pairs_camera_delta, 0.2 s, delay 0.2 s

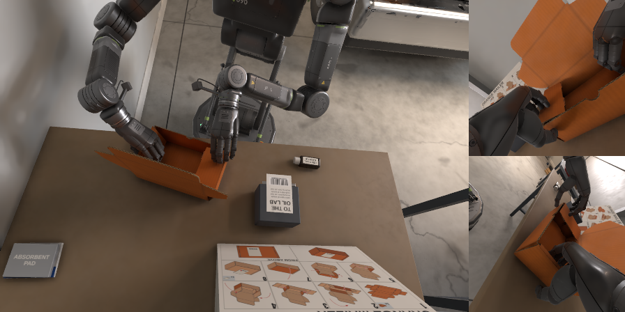R -276 -7 790, -19 65 74, 96 28 0, 52, tips 15 15 124, 21 85 125, 4 80 126, -13 79 122, -28 81 109. L -47 -12 771, -5 79 62, 14 -60 78, 48, tips 15 -17 124, 21 -78 125, 3 -83 125, -13 -74 121, -28 -75 110. Base. Camera 1570, 10 -41 -90

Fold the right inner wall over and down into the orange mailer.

R: position x=+0 y=+3 z=+3 rotation rx=+11.2 ry=+0.3 rz=+1.0 grip=-3 thumb thumb_x=+0 thumb_y=-1 thumb_z=+0 index index_x=+0 index_y=-5 index_z=+0 middle middle_x=+0 middle_y=-1 middle_z=-1 ring ring_x=+0 ring_y=+0 ring_z=+0 little little_x=+0 little_y=+0 little_z=+0 | L: position x=+1 y=+7 z=+14 rotation rx=+2.5 ry=+0.6 rz=-0.1 grip=-15 thumb thumb_x=+1 thumb_y=-2 thumb_z=+0 index index_x=+0 index_y=+2 index_z=+0 middle middle_x=+1 middle_y=+8 middle_z=+1 ring ring_x=+0 ring_y=+2 ring_z=+0 little little_x=+0 little_y=+0 little_z=+0 | base forward=+0 left=+0 turn_left=+0.0
